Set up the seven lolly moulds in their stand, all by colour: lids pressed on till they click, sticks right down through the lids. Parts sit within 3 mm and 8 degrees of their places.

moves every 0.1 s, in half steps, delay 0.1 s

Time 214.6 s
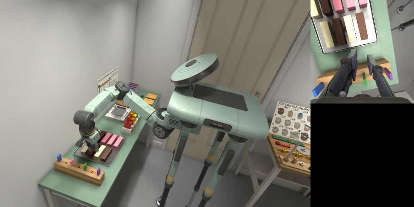C532 R438698427510598519589499455022e459644501

R471512430498474502500e480502432
R480508459498482502500e493496459
R489504482e497498482
hold
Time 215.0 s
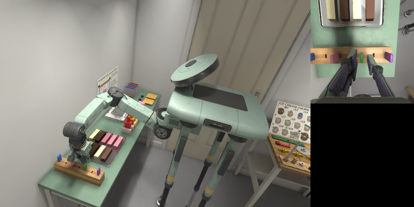C532 R432701411506598521596500474022e454645485

hold
R500500500
R500502500
R500510500
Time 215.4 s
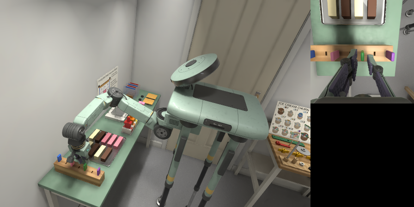C532 R431701410505598520597500474022e453645485

R500522500
R500538500
R500546498
R500542500
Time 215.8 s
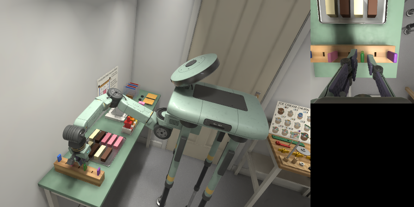C532 R432706410505598520597500474022e453647485

R500530500
R500514500
hold
hold
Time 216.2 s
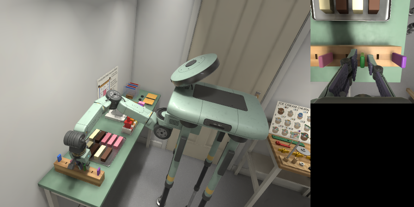C532 R432712410505598520597500474022e452650485

R500500500500500500478
hold
hold
hold
hold
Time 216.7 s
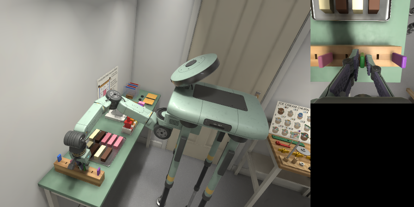C532 R432712410505598520597500474012e451650485

hold
hold
hold
R500498500
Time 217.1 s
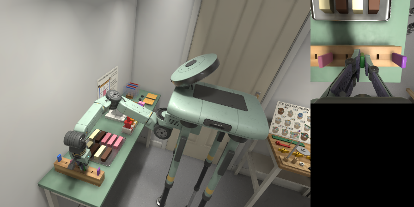C532 R432712410505598520597500474008e451650485

R500484500
R500464500
R500436500
R500412500
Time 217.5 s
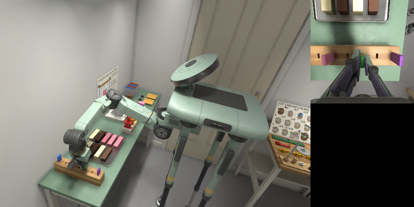C532 R431709410505598520597500474008e452649485

R500406500
R500412502500498500500
R507434517502492500500
R515454538502484500500
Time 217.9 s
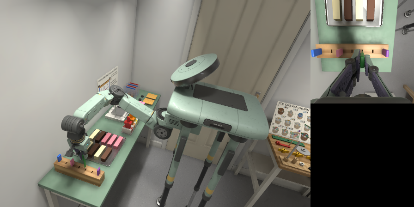C532 R431689410505598520597500475008e455640484

R524470565500476498500
R531480586500472498500
R538486599500472498500
R540490599502472498500
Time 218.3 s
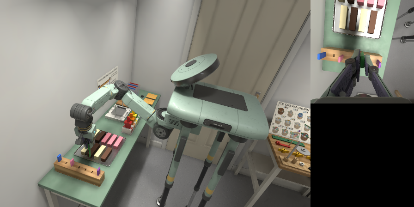C532 R436682423501598520600500491008e461637497

R538492599502472498500
R538494601502472500500
R539494603502472500500e565512592
R538494601502472498500e579504588
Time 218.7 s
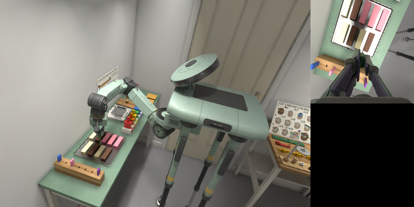C532 R445680445497598520599501512008e471640518

R538492599502472498500e590500584
R538492601502472498500e599502580
R540492601502472498500e613500575
R540494601500472498500e619506566
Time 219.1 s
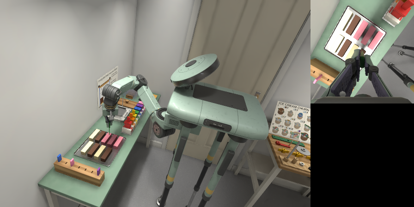C532 R453678467493598519594501533008e490641536

R538494601500472498500e632504558
R536492601502472500500e642500544
R538492601502472500500e638510532
R540492599500472498500e632518521
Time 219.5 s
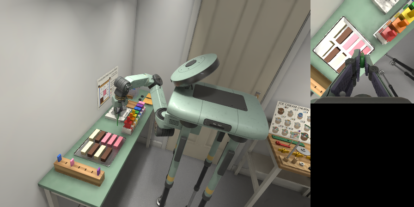C532 R461676489489598517585500552008e519642549

R538494601500472498500e636514508
R538492599502472500500e635506494
R538492597502472500500e623508486
R538492599502470500500e606514481
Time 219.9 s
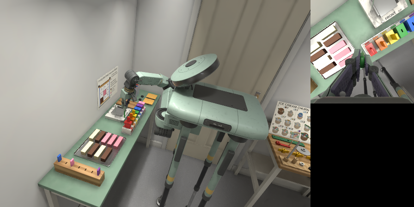C532 R470675510486598514572500569008e548645551

R538494601502470500500e599512474
R538496599502470500500e588510472
R538504599502468500500e574512473
R538516597502466500500e554536486
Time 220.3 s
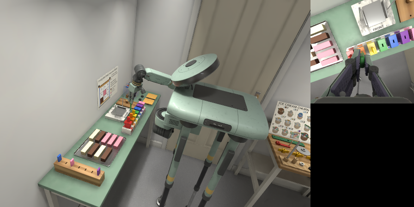C532 R478673532483598511556500583008e569648546

R533538582500466500500e538560499
R523556559500466500500
R512556534502474500500
R504540511502484500500
